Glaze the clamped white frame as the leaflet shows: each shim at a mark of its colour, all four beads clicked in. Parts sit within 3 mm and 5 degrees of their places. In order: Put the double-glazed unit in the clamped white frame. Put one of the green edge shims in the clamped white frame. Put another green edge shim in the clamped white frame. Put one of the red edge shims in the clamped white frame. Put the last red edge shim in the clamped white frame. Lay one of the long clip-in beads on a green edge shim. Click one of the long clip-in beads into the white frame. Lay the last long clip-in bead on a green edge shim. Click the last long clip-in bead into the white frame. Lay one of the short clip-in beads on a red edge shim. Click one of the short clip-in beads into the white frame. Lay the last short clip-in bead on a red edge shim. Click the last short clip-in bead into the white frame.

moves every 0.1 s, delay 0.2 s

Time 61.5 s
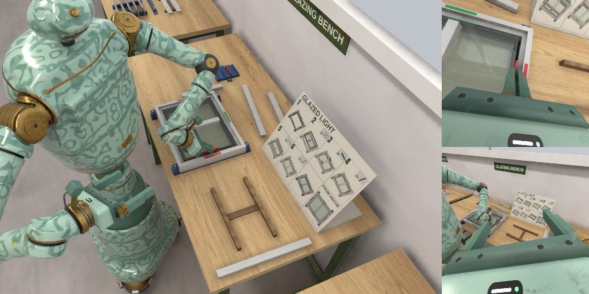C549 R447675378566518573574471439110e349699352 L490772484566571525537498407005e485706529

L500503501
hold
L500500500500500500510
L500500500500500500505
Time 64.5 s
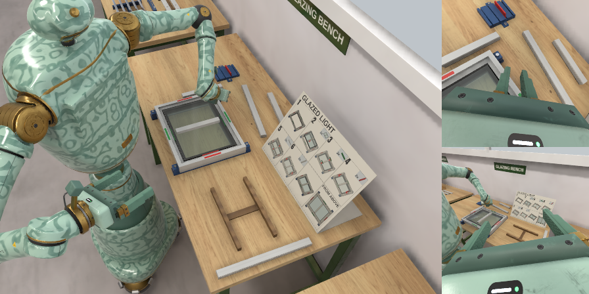C549 R447675378566518573574471439110e349699353 L502761557526572565593500464022e475683583

L507499555501482500500
L507499555501482500500
L507499554500482500500
L507499553500482500500
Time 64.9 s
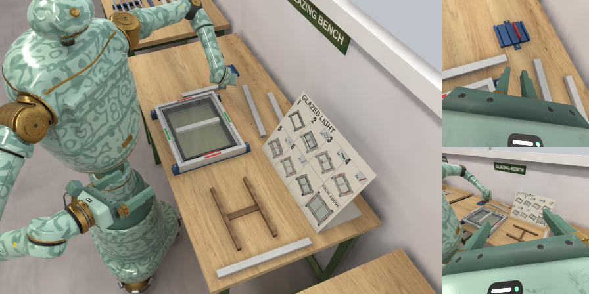C549 R447675378566518573574471439110e349699353 L506761580507572569600500490022e467680592

L507499554500482500500
L507499555500482500500
L507502551500482499500
L505512539500486499500
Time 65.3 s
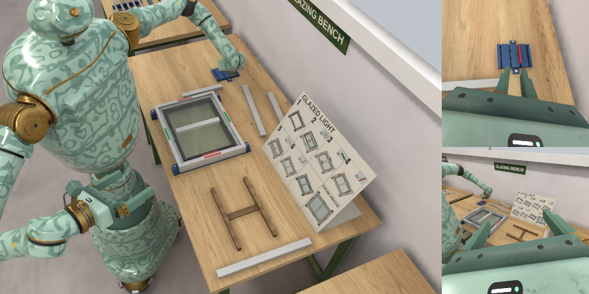C549 R447675378566518573574471439110e349699352 L509761603487572568598501518022e464680594

L503522526501491500500
L502526513501496500500
L501523504
L500514500
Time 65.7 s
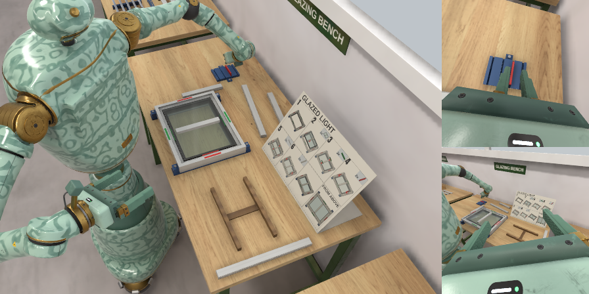C549 R447675378566518573574471439110e349699352 L512767618474572565593501536022e469685589

L500505499
hold
hold
hold
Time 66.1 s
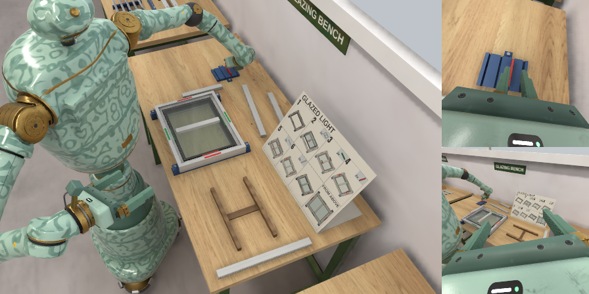C549 R447675378566518573574471439110e349699352 L512772619475572565593500536022e470687588

L496505502500500500497
L493510504
L493512505
L494512505
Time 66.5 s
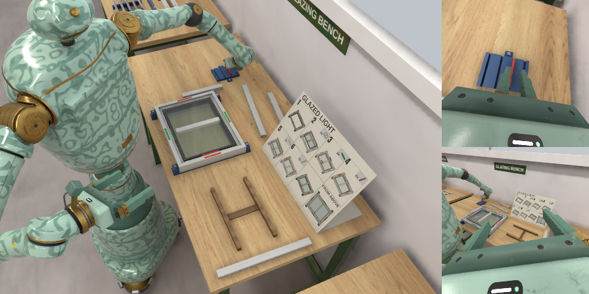C549 R447675378566518573574471439110e349699352 L511775620475572565593500536019e470688588

L496511504
L498509504
L499505502
hold
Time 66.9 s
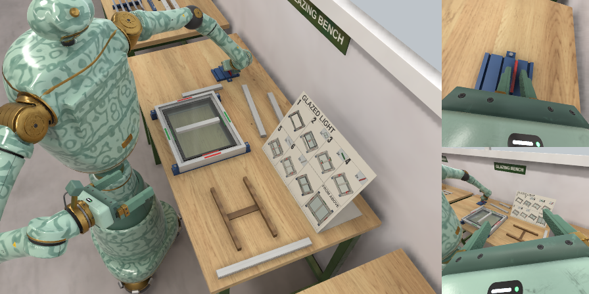C549 R447675378566518573574471439110e349699352 L509779622475572565593500536019e470691587

hold
hold
L500500500499499500481
hold
L500500500500500500500
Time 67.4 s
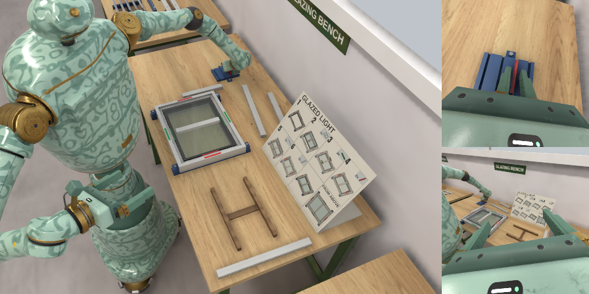C549 R447675378566518573574471439110e349699352 L509780622475572565593500536019e470691586

hold
hold
hold
L499492500
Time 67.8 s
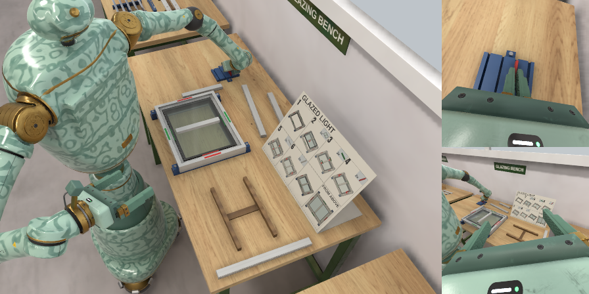C549 R447675378566518573574471439110e349699352 L509780622475572564593500536005e470691586

L499483500
L500470500
L500462500
L500464500
